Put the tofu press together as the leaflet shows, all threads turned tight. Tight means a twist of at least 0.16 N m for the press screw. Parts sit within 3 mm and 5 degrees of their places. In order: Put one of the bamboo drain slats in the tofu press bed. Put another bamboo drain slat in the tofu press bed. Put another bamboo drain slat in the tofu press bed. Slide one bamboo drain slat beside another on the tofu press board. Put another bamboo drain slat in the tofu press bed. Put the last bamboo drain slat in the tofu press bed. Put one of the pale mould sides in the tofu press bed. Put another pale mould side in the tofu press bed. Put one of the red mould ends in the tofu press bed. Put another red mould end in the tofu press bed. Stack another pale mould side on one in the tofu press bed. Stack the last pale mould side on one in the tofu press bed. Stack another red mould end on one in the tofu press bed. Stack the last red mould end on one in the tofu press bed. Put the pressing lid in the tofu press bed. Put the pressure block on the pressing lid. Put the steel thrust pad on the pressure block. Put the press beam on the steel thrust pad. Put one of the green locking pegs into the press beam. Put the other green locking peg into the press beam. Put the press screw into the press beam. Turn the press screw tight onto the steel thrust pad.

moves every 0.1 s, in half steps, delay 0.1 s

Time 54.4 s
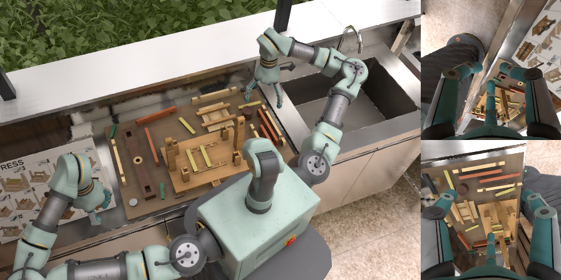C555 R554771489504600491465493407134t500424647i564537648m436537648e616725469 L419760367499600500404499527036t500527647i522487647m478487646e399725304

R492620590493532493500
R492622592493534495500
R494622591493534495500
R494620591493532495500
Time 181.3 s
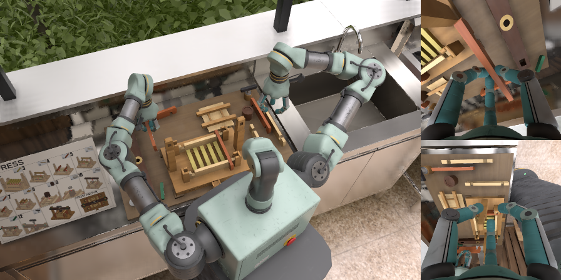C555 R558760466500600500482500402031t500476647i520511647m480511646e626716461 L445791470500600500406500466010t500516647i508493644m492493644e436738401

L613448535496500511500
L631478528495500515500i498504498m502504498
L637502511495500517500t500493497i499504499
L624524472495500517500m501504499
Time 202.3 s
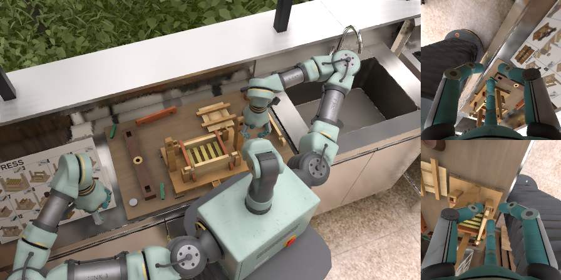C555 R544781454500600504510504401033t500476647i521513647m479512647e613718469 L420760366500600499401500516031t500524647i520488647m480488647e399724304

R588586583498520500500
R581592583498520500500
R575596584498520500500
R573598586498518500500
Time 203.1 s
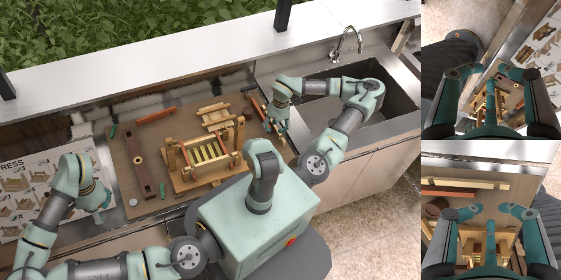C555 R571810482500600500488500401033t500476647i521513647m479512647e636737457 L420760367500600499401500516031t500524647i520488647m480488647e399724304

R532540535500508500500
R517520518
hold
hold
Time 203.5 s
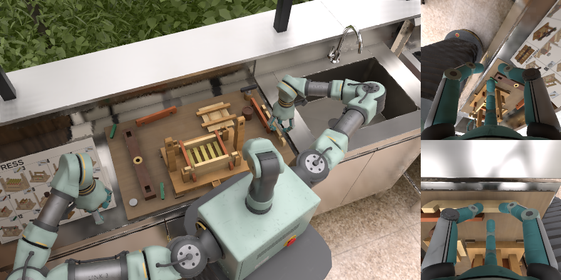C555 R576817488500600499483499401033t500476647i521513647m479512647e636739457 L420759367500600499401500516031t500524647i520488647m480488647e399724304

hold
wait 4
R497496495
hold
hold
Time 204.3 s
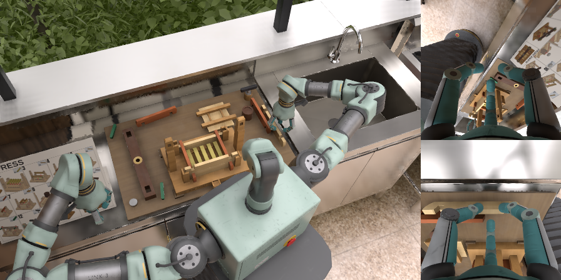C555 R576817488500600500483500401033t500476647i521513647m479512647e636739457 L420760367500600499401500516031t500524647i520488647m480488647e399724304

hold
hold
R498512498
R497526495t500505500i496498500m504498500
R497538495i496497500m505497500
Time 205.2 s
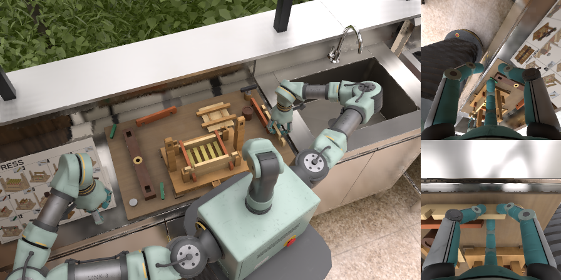C555 R575824487500600500483500401020t500483647i516509647m484509647e634740458 L420760367500600499401500516031t500524647i520488647m480488647e399724304

Rt500504498i495497497m507496497
Rt500506497i493496496m509495495
Rm509494495
Rt500506498i494498498m510493495
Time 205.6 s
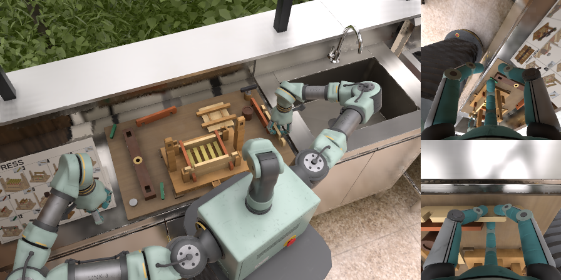C555 R575825487500600500483500401015t500485646i513506645m486509647e634740458 L420760367500600499401500516031t500524647i520488647m480488647e399724304

Rt500505498i495500499m510493495
R500494498i495501499
R500478498i495502499m509493495
R500458498i496502499
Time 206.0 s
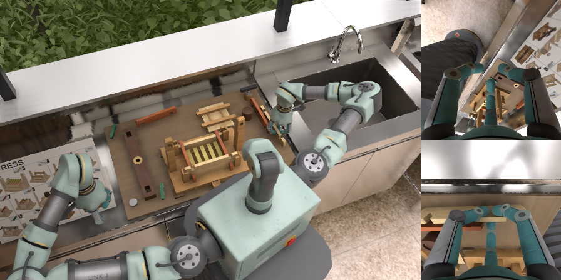C555 R575824487500600500483500401012t500487646i511505645m486509647e634740458 L420760367500600499401500516031t500524647i520488647m480488647e399724304

R500428498
R501404496t500503498i497503499m508493495
R498384498500498500500i497504499
R495376497500496500500t500503499i497504500
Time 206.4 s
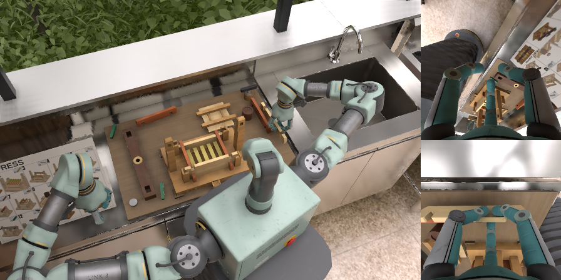C555 R575814487500600500483500401012t500487645i511505645m485508647e637738456 L420760367500600499401500516031t500524647i520488647m480488647e399724304

R478374500500486500500t500504499i496503500m509492495
R461380502500476502500t500504498i495498498m510494495e471456521
R440398506500464502500e454450536
R425418509499456504500i496499498m510495496
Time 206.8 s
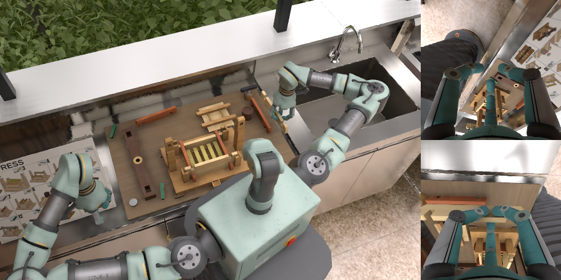C555 R572796488499600500491500400012t500487645i511505645m485508647e634733458 L420759367500600499401500516031t500524647i520488647m480488647e399724304

R416436510497452504500t500503499m509495496
R413448509497450504500t500503499m510494495
R413454509497448504500
R411458507499448506500i496502499
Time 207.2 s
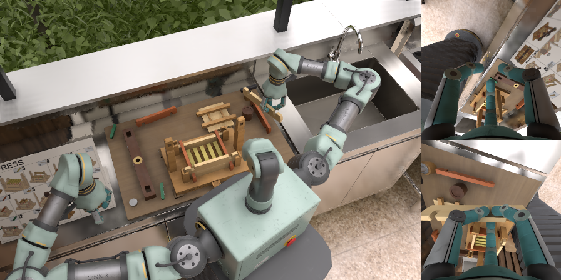C555 R559786490498600498516499401011t500488645i510504644m485509647e624726465 L420760367500600499401500516031t500524647i520488647m480488647e399723304

R411464505499448506500t500502499m509494495
R413470499499448506500i497503499m508494495
R413478495499448506500m508494496
R416486489499448506500
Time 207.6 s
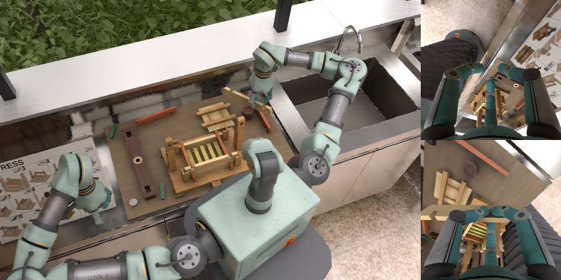C555 R547781491496600497539498408011t500488645i510504644m485509647e616722469 L420760367500600499401500516031t500524647i520488647m480488647e399723304

R417496486499448506500m509494495
R418504482499448506500t500503499i496502499m510493495
R419514476499448504500
R418520469499448506500
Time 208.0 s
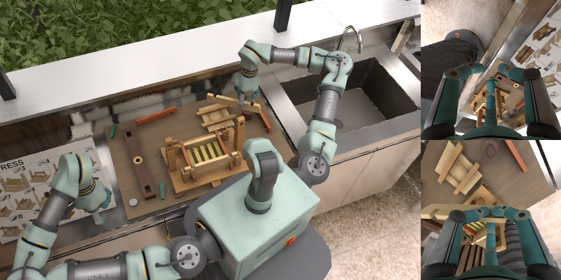C555 R532781489495600494566499425011t500488645i510504644m485509647e602719474 L420760367500600499401500516031t500524647i520488647m480488647e399723304

R420528464499448506500e425500520
R420534460499448506500e423508519
R423542458499448506500t500502499i497503500m509493495e421508517
R423544456499448506500t500501499e419518517
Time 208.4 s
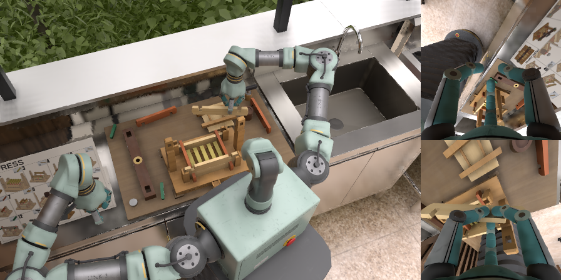C555 R520785484495600492584500446011t500488645i510504644m485509647e591720477 L420760366500600499401500516031t500524647i520488647m480488647e399724304

R423546456499448506500m508494496
R425544455499450504500i498504500
R436538461499458504500i497504500m509494495
R449528469499466504500t500503499i496503499m510493495
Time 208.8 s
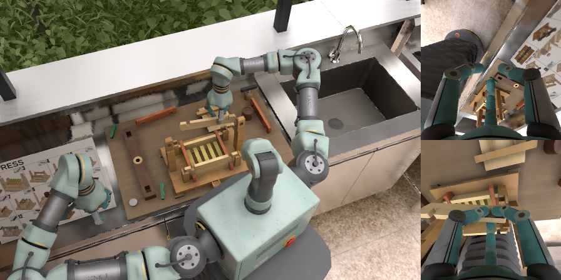C555 R508792477495599490596502471012t500487645i510505644m485508647e579723479 L420760366500600499401500516031t500524647i520488647m480488647e399724304

R471518480i496502499m511493494
R486508489
R499502496500496502500
R502498498t500502499i497503499m510493495
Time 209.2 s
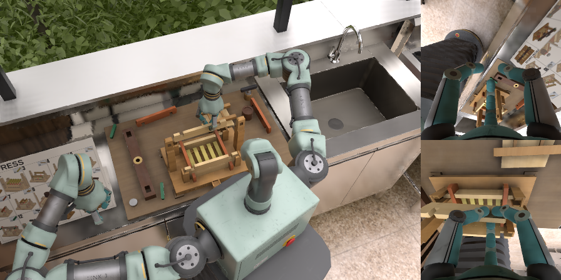C555 R502796474495599489598503482011t500488645i510505644m485508647e575724479 L419760366500600499401500516031t500524647i520488647m480488647e399724304

Rm509494495
Rt500501499i498503500
hold
Rt500502499i497503500m510493495
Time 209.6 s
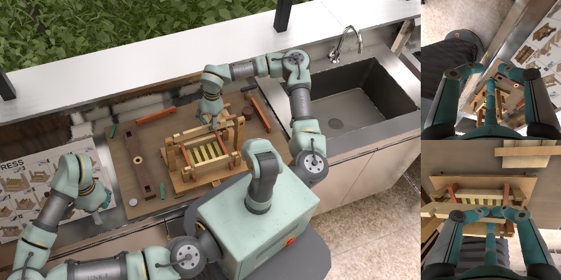C555 R502796474495599489598503482012t500488645i510505644m485508647e575724479 L420760366500600499401500516031t500524647i520488647m480488647e399724304

Rt500503499i496502499m511493494
Ri495502499
hold
hold
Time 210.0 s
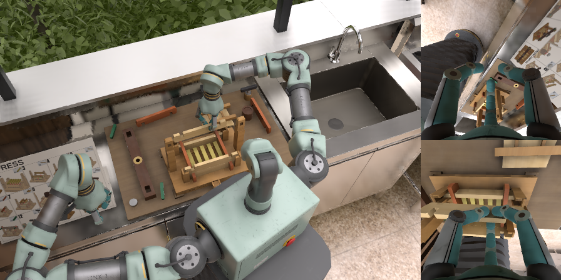C555 R502796474495599489598503482011t500488645i510505644m485508647e575724479 L420760366500600499401500516031t500524647i520488647m480488647e399724304

hold
Rt500502499i497503499
R504498501t500501499i498503500m510494495
hold
hold
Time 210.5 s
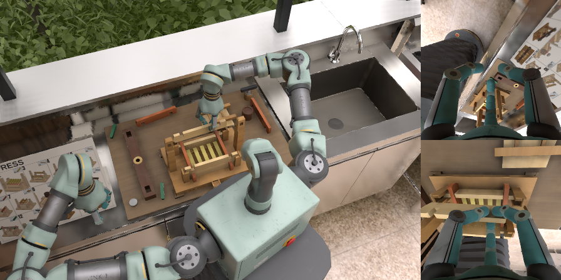C555 R502796474495599489598503482012t500487645i510505644m485508647e575724479 L420760366500600499401500516031t500524647i520488647m480488647e399724304

R504498499t500502499i496503499m511493494
Rt500503499i495502499m512493494
hold
hold
R500508498
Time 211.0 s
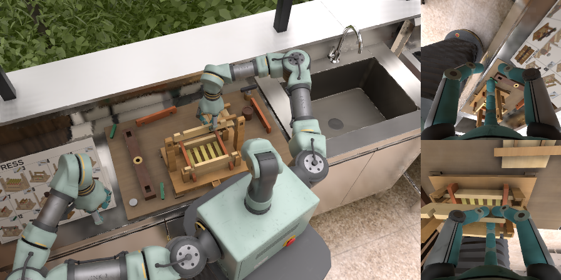C555 R503796474495599489598503482011t500488645i510505645m485508647e575724479 L420760366500600499401500516031t500524647i520488647m480488647e399724304

R500518500t500502499i497503499m511493494
R500528500500500502500
R500530500t500501500m510494495
R500532500i498503500
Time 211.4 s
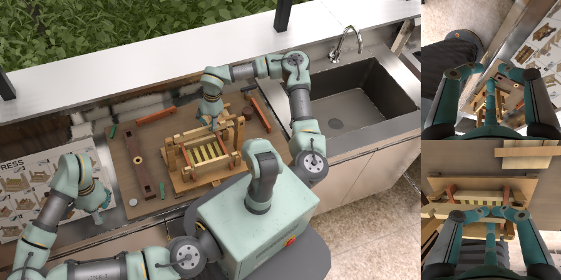C555 R502799474494599489598504482011t500488645i510505644m485508647e575726479 L420760366500600499401500516031t500524647i520488647m480488647e399724304

R502532498i497503499m511493494
R502538498i497503500
R502540498i498503500m510494495
R502532498t500501499m509494495
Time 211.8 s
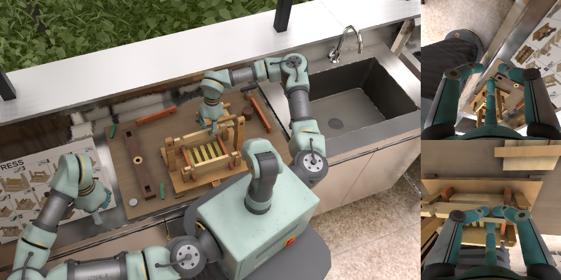C555 R502805474494599489598504482012t500487646i510505645m485508647e575730480 L420760366500600499401500516031t500524647i520488647m480488647e399724304

Ri499503500m509495495
Rm508495496
Ri497502499m510494495
Rt500502499i495501498m512493494
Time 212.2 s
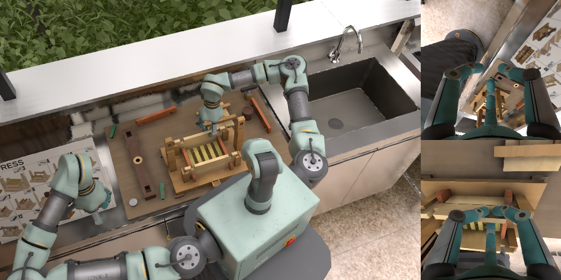C555 R502808474494599489598504482012t500488645i511505644m485508646e574731480 L420760366500600499401500516031t500524647i520488647m480488647e399724304

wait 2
Ri498501499m506496497
Rt500499500i500500501m500500501
Rt500498500i502501500m499501500
Rt500497500i503502500m498501500
Rt500496500i504503500m497502499
Rt500492501i506504501m495503499
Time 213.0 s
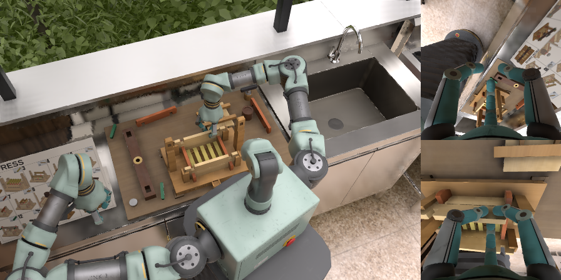C555 R502808474494599489598504482018t500485645i513507644m483510647e574732480 L419760366500600499401500516031t500524647i520488647m480488647e399724304

Ri506504502m496502500
Rt500494501m498501500
Rt500497501i503503501
Ri502502501
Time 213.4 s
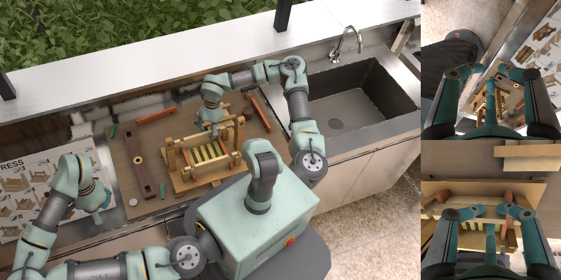C555 R502808474494599489598504482030t500477646i519511646m479512647e574732480 L420760366500600499401500516031t500524647i520488647m480488647e399724304

R502492500
R502482500
R502468498
R502456498
R521452508500496500500t500499500i501501500m499501500
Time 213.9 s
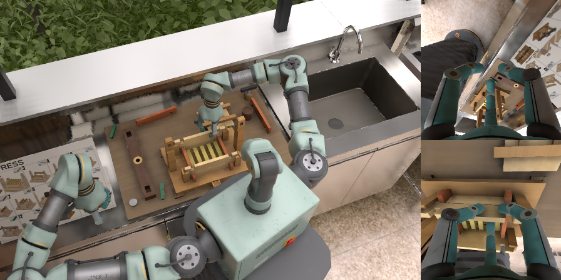C555 R502805474494599489598504482031t500477646i520512647m479512647e575730480 L420760366500600499401500516031t500524647i520488647m480488647e399724304

R553456529502486498500
R588466550504478499500
R615476566507470497500i501500500
R628486572509466498500
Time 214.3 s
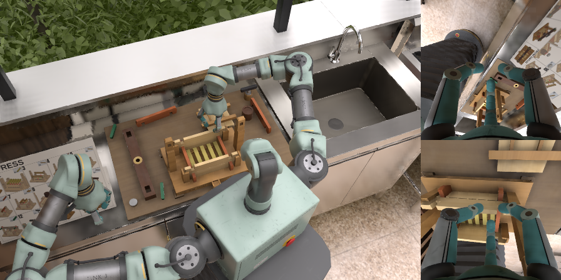C555 R510799479495599490599504489033t500476646i521512647m478513647e584726479 L419760366500600499401500516031t500524647i520488647m480488647e399724304

R636498576509466498500
R636510576509466498500
R633522578509466498500
R632536575509466498500
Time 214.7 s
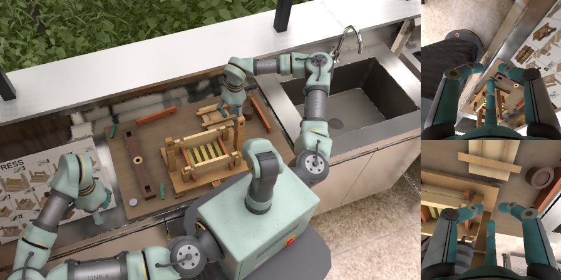C555 R530799491497600493600503507033t500476646i521512647m478513647e600726476 L420760366500600499401500516031t500524647i520488647m480488647e399724304

R628546574509466498500e572518478
R626554572509466498500
R623560569509468498500
R603562557507472497500
